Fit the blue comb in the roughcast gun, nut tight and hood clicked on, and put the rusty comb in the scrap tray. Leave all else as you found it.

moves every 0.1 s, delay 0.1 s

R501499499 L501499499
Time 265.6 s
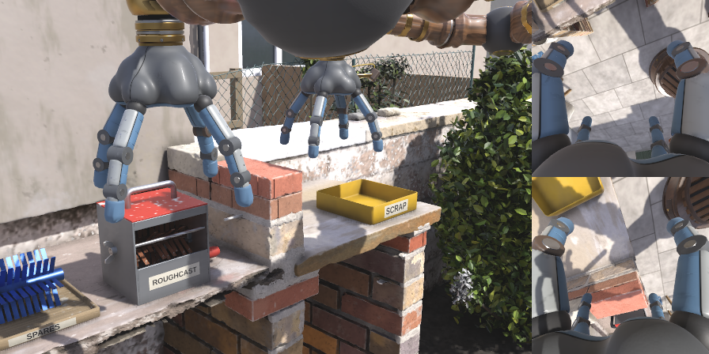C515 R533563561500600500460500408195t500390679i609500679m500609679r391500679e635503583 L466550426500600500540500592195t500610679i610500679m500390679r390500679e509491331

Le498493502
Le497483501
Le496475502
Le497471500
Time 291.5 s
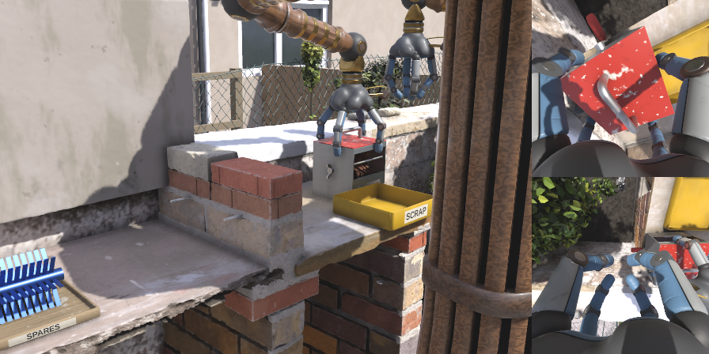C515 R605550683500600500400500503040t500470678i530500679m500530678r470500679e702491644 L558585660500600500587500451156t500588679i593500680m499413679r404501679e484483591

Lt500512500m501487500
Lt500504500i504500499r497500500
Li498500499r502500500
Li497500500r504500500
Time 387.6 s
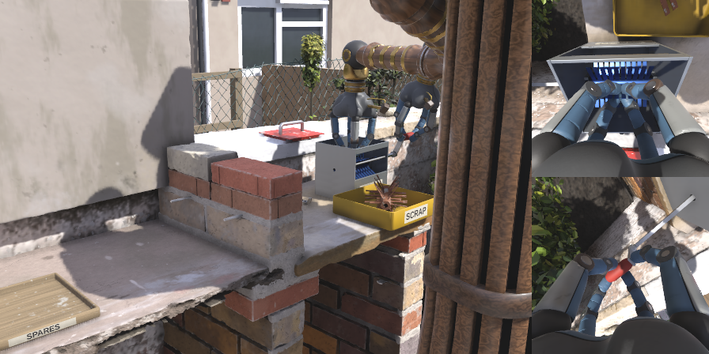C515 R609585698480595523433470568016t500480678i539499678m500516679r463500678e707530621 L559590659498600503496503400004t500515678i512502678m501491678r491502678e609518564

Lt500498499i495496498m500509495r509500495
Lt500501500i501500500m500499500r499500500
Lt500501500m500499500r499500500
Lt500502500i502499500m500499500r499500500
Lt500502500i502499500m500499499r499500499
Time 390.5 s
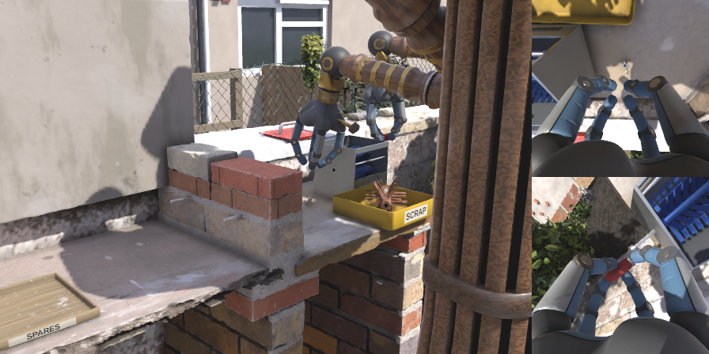C515 R590584689510599492430512570017t500479678i539499678m500516679r463499678e678519648 L528593631481596520495519402025t500522679i523500679m500477679r478500679e613536543

R499498499498499501500t500499500i501500500m500501500r499500500 L496526491e495511492
R501498499499498503500m500501500 L499513494
R501499499500498504500i499500500m500499500r501500500 L500503497
R501499499498495508500i499500499m500499499r501500499
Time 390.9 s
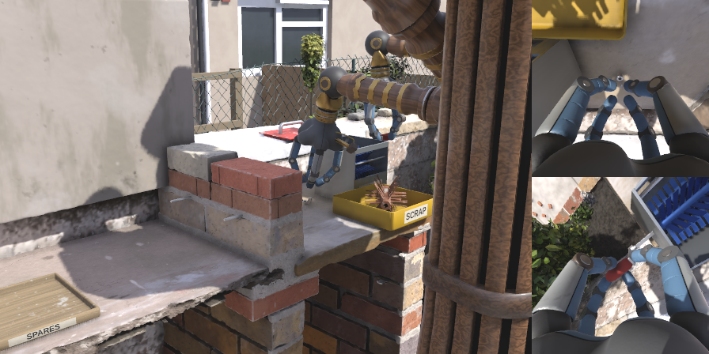C515 R589583689508599490428513568021t500478679i541500678m500518679r461499679e677517649 L527603628481596520495519402025t500522679i523500679m500477679r478500679e611542538

R502499499496491512500t500499500i501500500m500501499r499500500
R502499500496490515500t500488500i508500500m500511499r492501500
R502499500496490515500t500490499i504500500m500511499r496501500
R503500500496490515500t500488500i507500500m500516500r493501500
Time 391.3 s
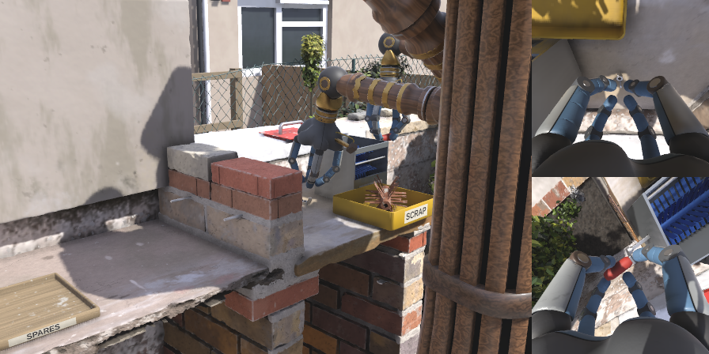C515 R590583689489598483417501556037t500468679i546500678m500525678r456500678e684522644 L527603628481596520495519402025t500522679i523500679m500477679r478500679e611541538

R503499500496490515500t500488500i509500500m500517501r491500500
R502500500495490515500t500490500i510500500m500515501r490500500
R502500501495490515500t500498500i498500500m500506500r502500500e505510491
R503501501496490515500i489500500r511500500
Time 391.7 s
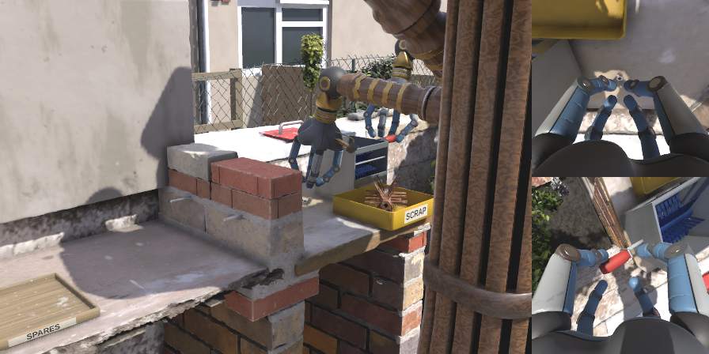C515 R590583689473593474412486545064t500457678i554500679m500541679r448500678e687526639 L527603628481596520495519402025t500522679i523500679m500477679r478500679e611541538

R504500501496490515500t500504500m500496500
R503500501496490515500t500504500i488500500m500496500r511500500
R503501501496490514500t500506500i489500500m500494500r511500500
R504501502496490514500t500511500i488500500m500490500r511500500
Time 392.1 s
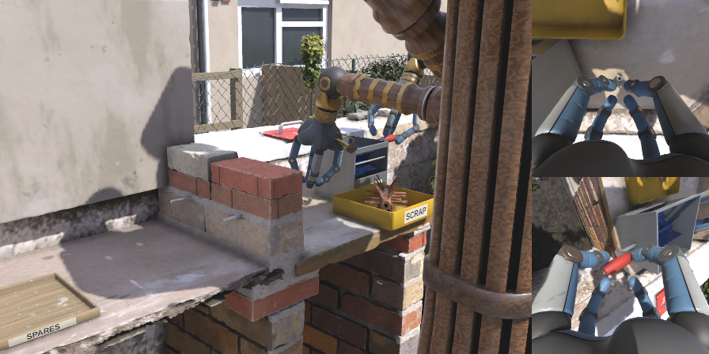C515 R591584690456581461411466530054t500463679i539500679m500537679r463500679e687532636 L527603628481596520495519402025t500522679i523500679m500477679r478500679e611542538

R504501502495490515500t500510500i488500500m500490500r511500500
R504501502495490515500t500503499i494500498m500494498r505500498
R504501503496491514500t500508496i486500494m500486494r514500494
R502500501498494508500t500516492i478500488m500478488r523500488
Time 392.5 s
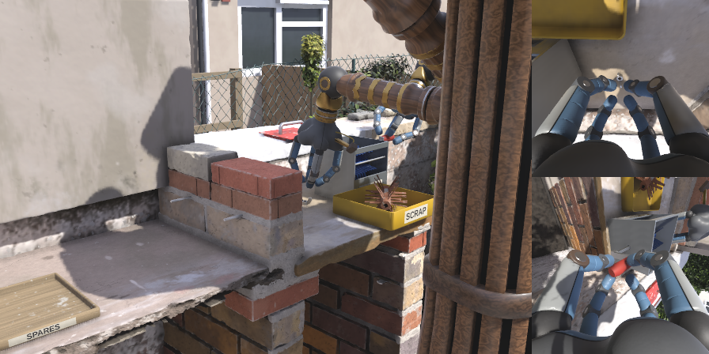C515 R593584691446568449416450521037t500471678i528500678m500528678r472500678e683534636 L527603628481596520495519402025t500522679i523500679m500477679r478500679e611542538

Rt500517492i478500488m500478488r523500488
Ri484500492m500486493r517500491
Rr517499491
Rm500488494
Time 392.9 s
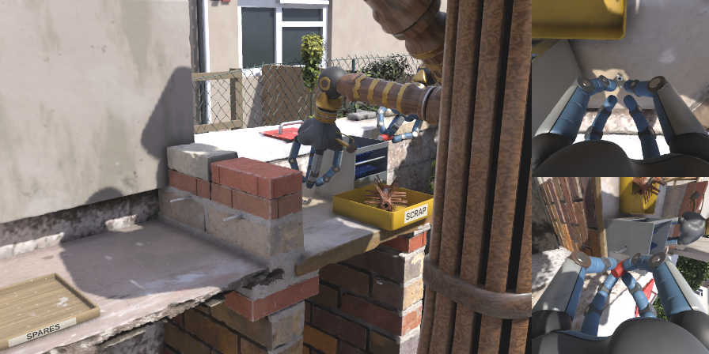C515 R593584692445564446418446519020t500477676i520500674m500517673r480501675e681534637 L527603628481596520495519402025t500522679i523500679m500477679r478500679e611542538

Ri486500492r517499490
R499500499501500500500 L500500499
L500500500
hold
hold
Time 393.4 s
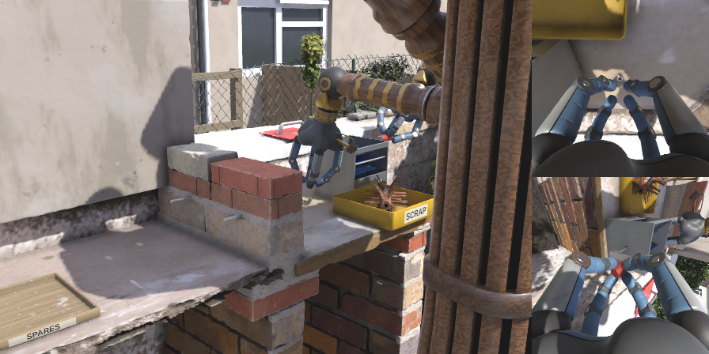C515 R593584692445564446418445519020t500477676i520500674m499517673r480501675e681535637 L527603628481596520495519402025t500522679i523500679m500477679r478500679e611542538

hold
Rt500506497i492500496m500494497r510499495
Rt500501500i499500500m500499500r501500500
Rt500499500i501500500m500501500r499500500
Rt500499500i502500500m500502500r499500500
Rt500499499r499500499
hold
R500499498
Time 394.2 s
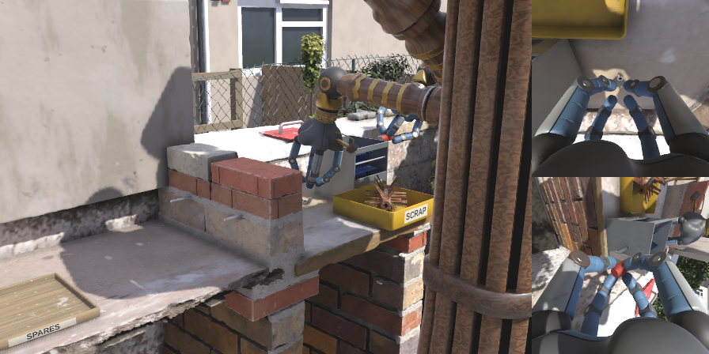C515 R593584692445564447418446519024t500475676i522500674m500519673r478501675e681535637 L527603628481596520495519402025t500522679i523500679m500477679r478500679e611542538

Re500496503
Rt500498503i505500504m500508505r496499504
Rt500497502i505500503m500506504r497499502
Rt500498501i503500502m500503502r499499501
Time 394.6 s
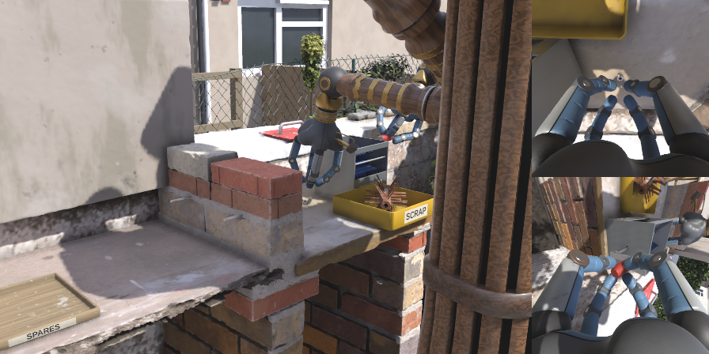C515 R593584692445564447418446519030t500473678i524500676m500523676r475500677e682534637 L527603628481596520495519402025t500522679i523500679m500477679r478500679e611541538

Rt500501500i499500500m500498500r502500500
Rr502500500
hold
Rt500502500i499500500
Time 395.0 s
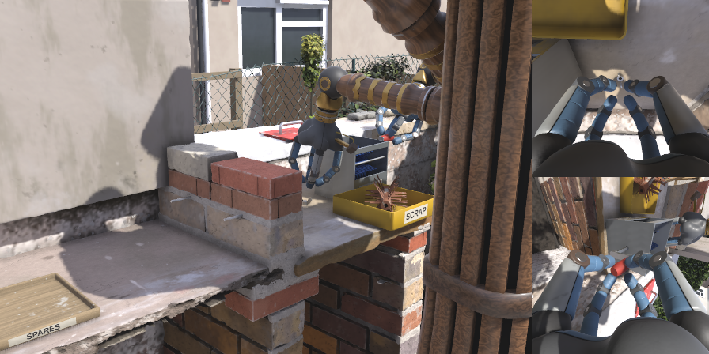C515 R593584692445564447418446519030t500473678i525500677m500523677r476500677e682534637 L527603628481596520495519402025t500522679i523500679m500477679r478500679e611541538

Ri499500500
Ri498500500m500499500r501500500
Rt500502499
R500498499500500501500t500501499
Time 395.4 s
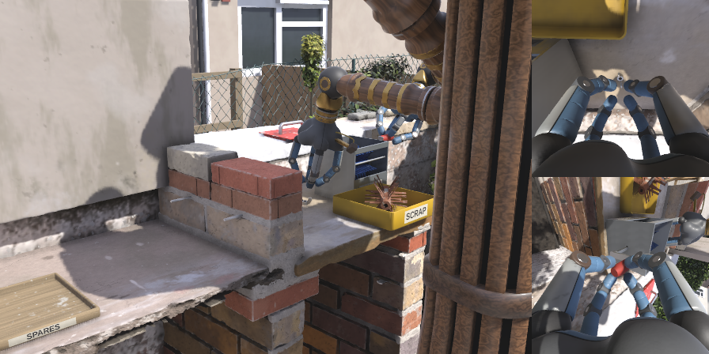C515 R593584692445564447418446519028t500475678i524500677m500522677r477500677e682534637 L527603628481596520495519402025t500522679i523500679m500477679r478500679e611541538

Rt500501500i500501500
Rt500500501i501500501m500501501r499500501
hold
hold
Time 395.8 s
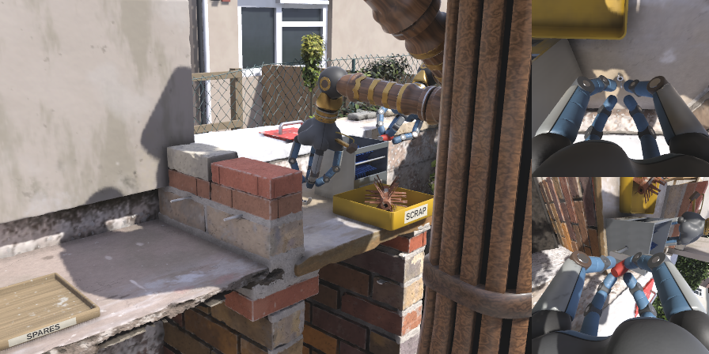C515 R593584692444564447419445519028t500475679i524500678m500522678r477500678e682534637 L527603628481596520495519402025t500522679i523500679m500477679r478500679e611541538

R498499497500500499500t500498500i503500501m500504501r497500501 L499502499500498500500i499500500m500501500r501500500
R498499496t500502500i499500501m500499501r502500501 L499506500500497500500
Rt500505500i496500501m500497501r504500501 L499509502500495500500
R499499498i495500500r505500500 L498511502501493500500t500499500
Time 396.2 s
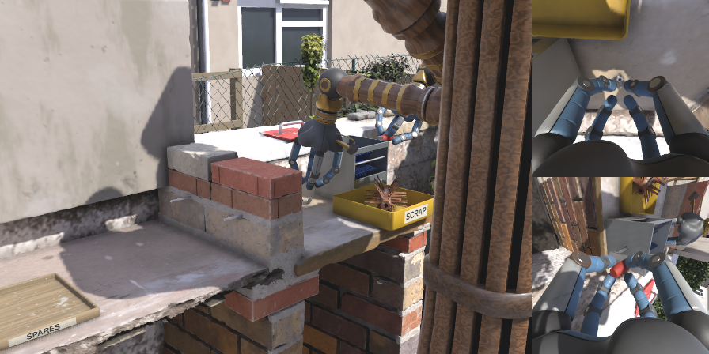C515 R593584691445564447418446519029t500475679i525500679m500524679r476500679e682534637 L526605629480596519499519402025t500522679i522500679m500478679r478500679e611542539

Rt500500499i494500500m501494500r502500500 L498512502501493500500
Rt500502499i497500499m501498499r504500498 L498512502500494500500
Rt500505498i495500497m500495497r507500496 L498512501500494500500
Rm500496497 L497511501501495500500
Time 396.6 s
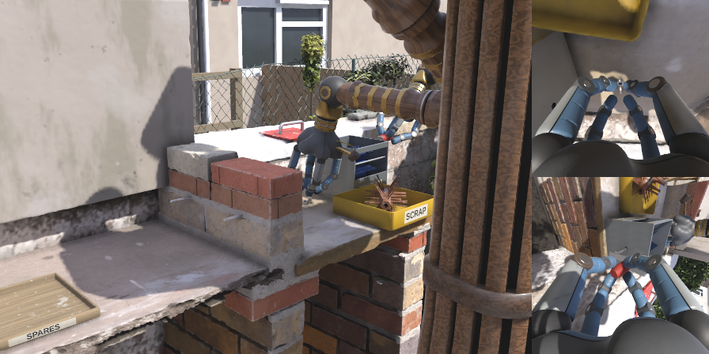C515 R593584691445564447418446519025t500477679i522499680m500521680r478500680e682534637 L526611630478596517509519402023t500521679i522500679m500478679r478500679e610542540

L498509501500497500500
R499499498 L498508500500499500500
R497500495r506499497 L498507500
R494500492 L498506500
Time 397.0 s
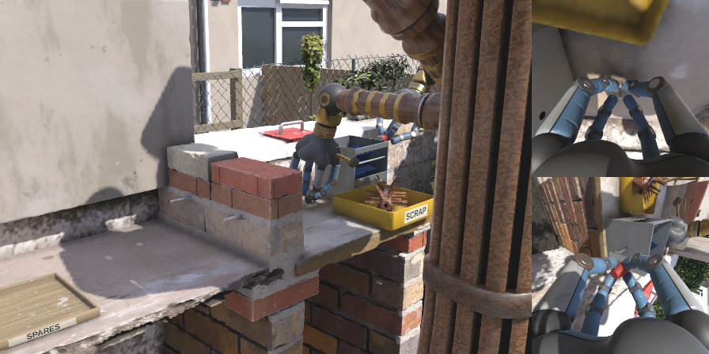C515 R592584691445564447418446519023t500478679i521500679m499521679r478500679e682535636 L525615631478596516513519403023t500521679i522500679m500478679r478500679e608543540

R492500491 L498505500
R492500492 L499503499
R492500492 L499501499
R492500491 Lt500497500i497500500m500503500r503500500
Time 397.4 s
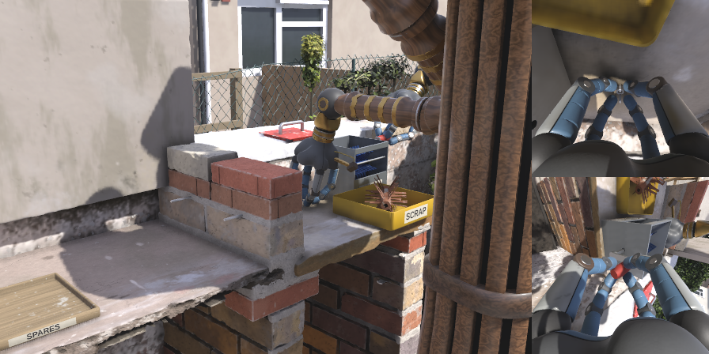C515 R590584688445564447418446519023t500478679i522499679m499521679r478500679e681536635 L524617631478596516513519403023t500521679i522500679m500478679r478500679e608544541

R493501494500496500500 Lt500495500i495500500m500505500r505500500
R494502497500494500500 L500500499i495500500m500506500r506500500
R496502495500503500500 Lt500495500i495500500m500506500r506500500
R499501492501511500500e516512482 Lt500495500i495500500m500506500r506500500
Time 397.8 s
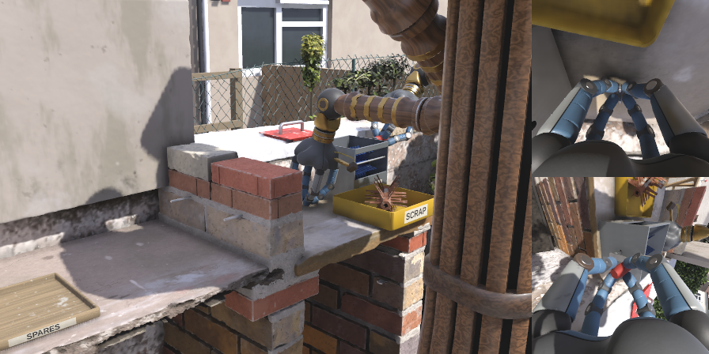C515 R587585686447564444418446516023t500478679i522500679m499521679r479500679e680537635 L524617632478596516513519403013t500516679i518500679m500483679r483500679e607544541

R499500493501506500500i494501498r504500499 Lt500498500i495500500m500506499r506500499
R496499497500497500500 Lt500501500i500500499m500501499r507500499
R496500499500496499500 Lt500497498i495500497m500505497r504500497
Ri494502497m502495498r505499498 Lt500495497i494500496r504500497
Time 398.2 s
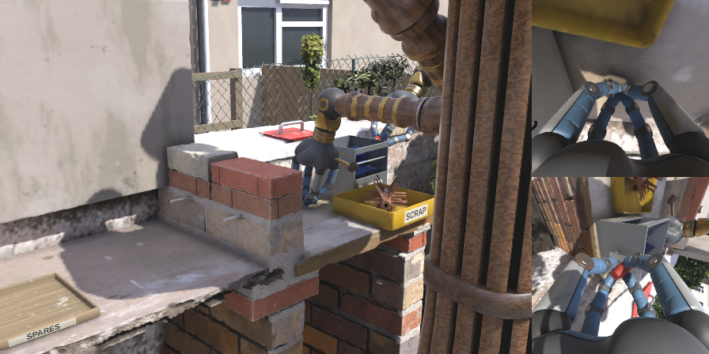C515 R586585685444564447419446520023t500478679i522499679m498521679r479500679e681538634 L524617631478596516513520403009t500515679i516500679m501486679r488500680e607544541

R500500498 Lt500495498i494501497r502500498
hold
hold
hold
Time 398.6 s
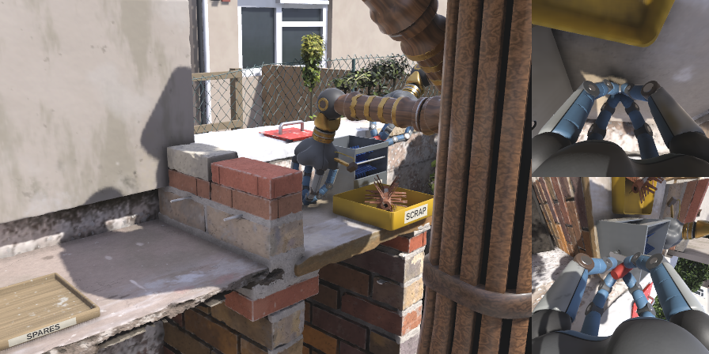C515 R586585685445564447418446519023t500478679i523499679m499521679r479500679e681538634 L524617631478596516513520403006t500513679i515499679m500488679r489500678e607544540

R498500499500496500500i494502498m503495498r504499498 L499497499
R497501499500494500500 L500493499e502495505
R498501496501501500500 L500487499i495502498m500504498r504500498e504492506
R501501493501508499500 L499480499
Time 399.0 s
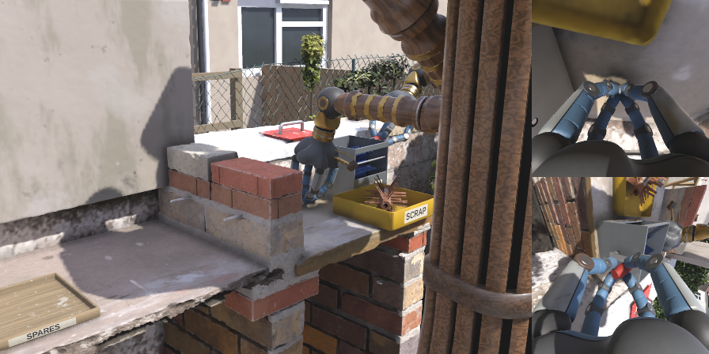C515 R586585685447564444418446516023t500478679i523500679m499521679r480499679e679536636 L524616631478596516513520403005t500513679i515499679m501488678r489501678e608543541

R499501495500502500500 L500471499
R496501498500493500500 L500464499
R497501497500500499500i493503497r503500499 L499463499
R500500495500509499500e513508486 L498463499e506483511
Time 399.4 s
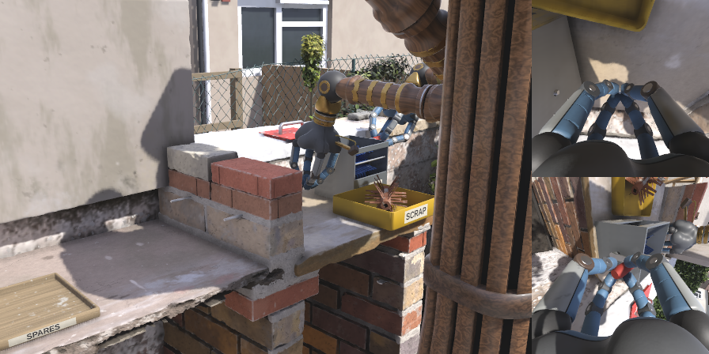C515 R585585684447564445418446516023t500478679i524499680m499521679r480499679e680538634 L524602631478596517512520403005t500513679i515499679m501489678r489501678e611537544

R499500496501502500500e503500499 L500465499e506483512
R496500499501491500500 L501472499500498499500
R497500498500499500500 L500482499500494494500
R500501495500509499500 L500489500501490489500
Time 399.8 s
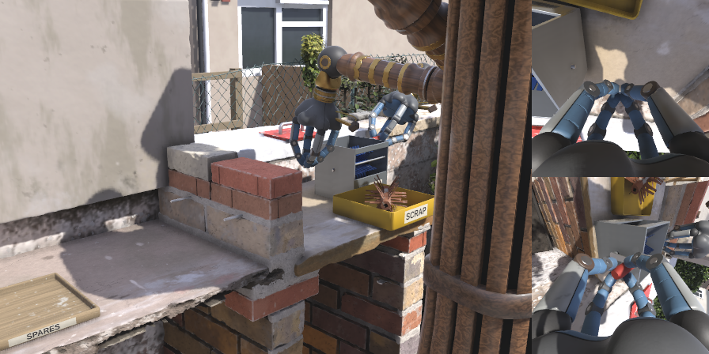C515 R585585683447564445418445516023t500479679i523499680m499522679r480500679e680537635 L524589631478596516514520403005t500513679i515499679m501489678r489501678e613532547

R500501496500503499500 L502494500501487487500
R497500499501493500500t500502499 L503498499500487487500
R497498498501498500500 L501501500500487487500
R499497495500506499500r502501499 L500502500501487487500
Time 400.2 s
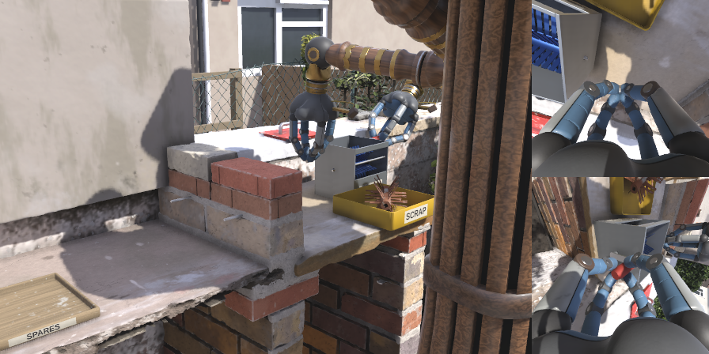C515 R585585683446564446418445517024t500479679i523499680m499522679r480500679e681539634 L526586632495599515537515408005t500513679i515499679m501489678r489501678e611521559

R498496495500501500500i493502497 L502501499501488487500
R496496497500493500500 L503500498501488487500e492480520
R497498497500499500500 L502501499501487487500
R499498495500507500500e510505491 L501501499501487487500
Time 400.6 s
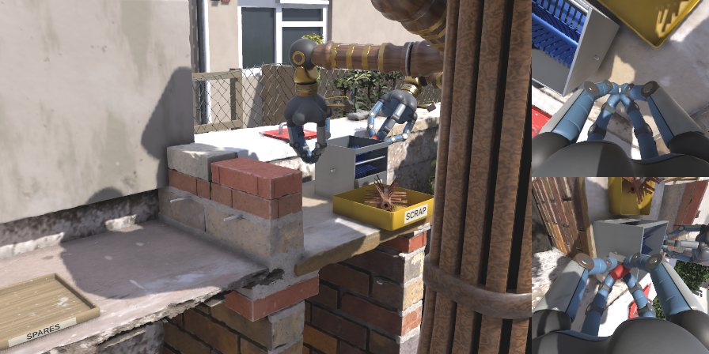C515 R584584682446564445418446517024t500478679i522499679m499521679r479500680e680538634 L527587632510598517554508416005t500513679i515499679m501489678r489501678e609515566

R499497495501502500500 L502501498501488488500
R496498497501494500500 L502500499501488488500
R495499498500496500500i495503498r505499498 L501501499501488487500
R496500497500501500500 L501502499501488486500
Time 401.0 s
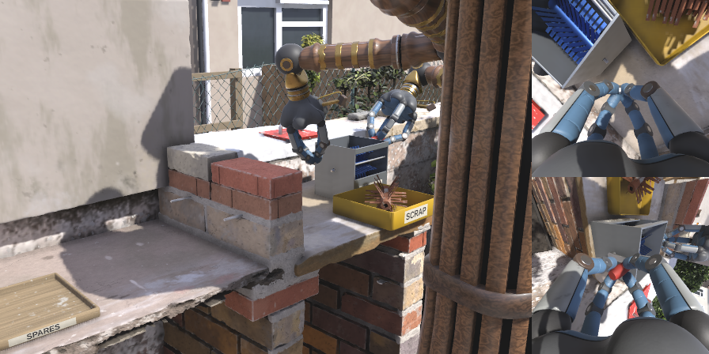C515 R583584681446564446418446517024t500477679i520500678m499521679r477501680e681538634 L529588633527594522572496431005t500513679i515499679m501489678r489501678e603506575

R498500496500502500500 L501502499501487487500e486483517
L502501498501487487500
L503501498501488487500
L502501499501488488500
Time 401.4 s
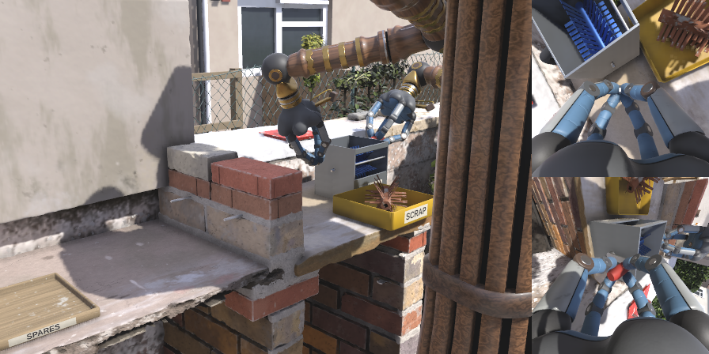C515 R583584681445564447418446519023t500477679i520500678m500520678r477500680e682539633 L531589633540586531582481446005t500513679i515499679m501489678r489501678e597500582

L501501499500487488500
Rt500504498i497502499m501496498r506499497 L502501498500487487500
L503502498501488487500
L503502499502488487500
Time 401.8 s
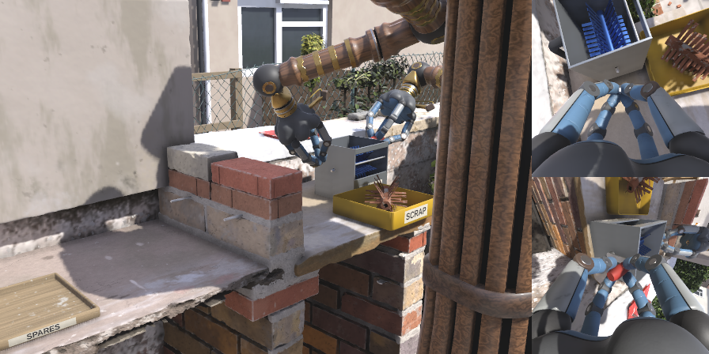C515 R583584681445564446418446519023t500477679i520500678m500520678r477500680e682539633 L532589633548579539586467461005t500513679i515499679m501489678r489501678e593496585

L503502499501488487500
L502503498501488488500
L502506499502491489500
Rt500505498i498501499m501497499r507499497 L503508500503494490500
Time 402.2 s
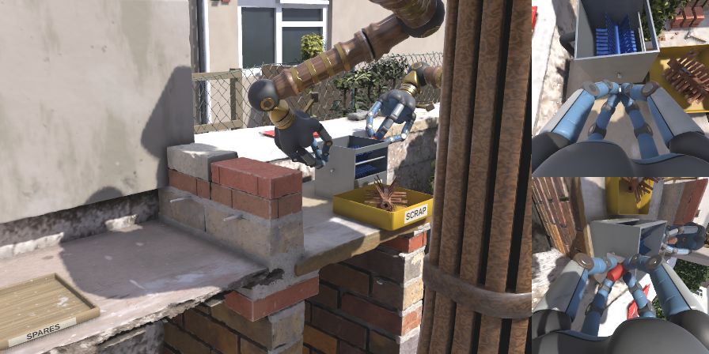C515 R583584681445564446418446519023t500478679i520500678m499520678r478500680e682539633 L534591634554566552583449477005t500513679i515499679m501489678r489501678e584493591

L504512502504497492500
L504514503505499494500
L503511502505500496500e487509504
L502508500503500497500
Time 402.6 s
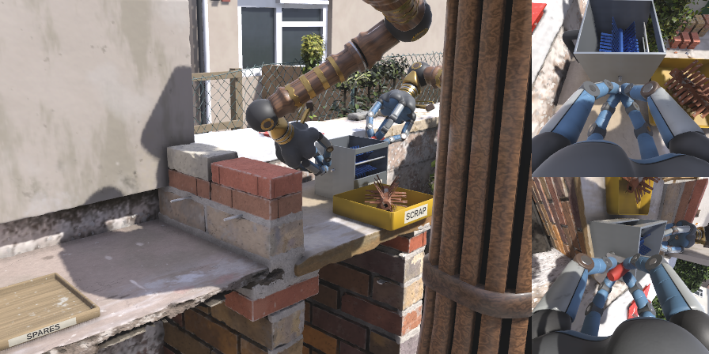C515 R583584681445564447418446519023t500478679i520500678m500520678r478500680e682539633 L536596636559556558578441477005t500513679i515499679m501489678r489501678e578497593

L501504499
L500501499501500500500
hold
hold
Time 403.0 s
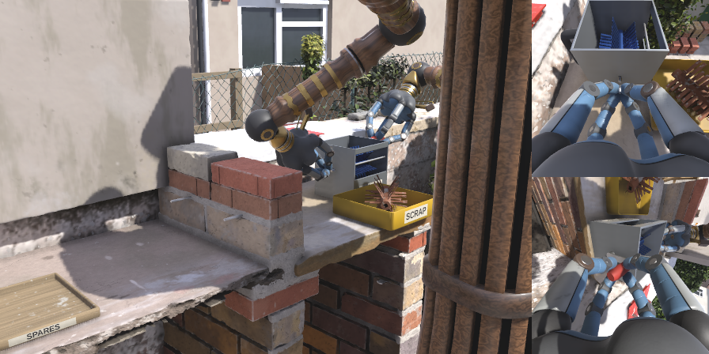C515 R583584681445564446418446519023t500478679i520500678m500520678r478500680e682539633 L536598636560554559577441476005t500513679i515499679m501489678r489501678e577498593

R498500498 L502499501
R498501498501501499500 L504498504499501500500
L504499504
L503499502500500500500
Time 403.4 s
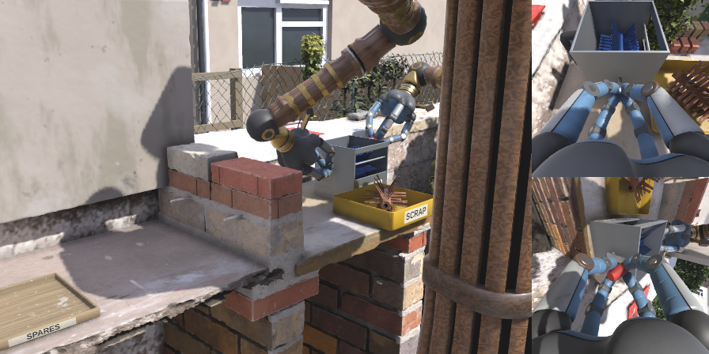C515 R583584681445564447418446519023t500478679i521500678m500521678r478500680e682539633 L537597637561554558577440476005t500513679i515499679m501489678r489501678e578497593

L503499502
Ri498500499m500497499 L503499503
L503499502
L503499501
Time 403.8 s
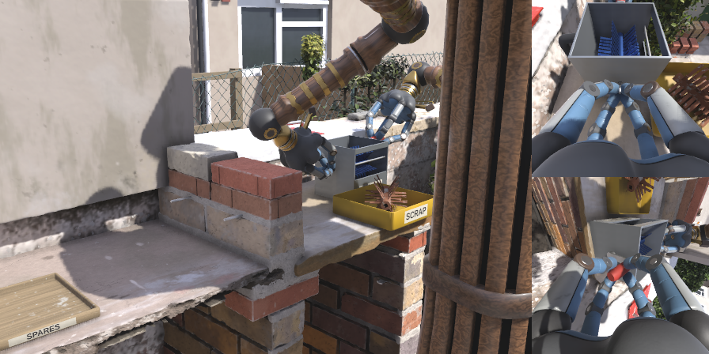C515 R583584681445565447418446520023t500478679i521500678m500521679r478500680e682539633 L539597639561554558577440476005t500513679i515499679m501489678r489501678e579497592

hold
L501500500i496503498m499503499r502499499
L501503501
L502505501
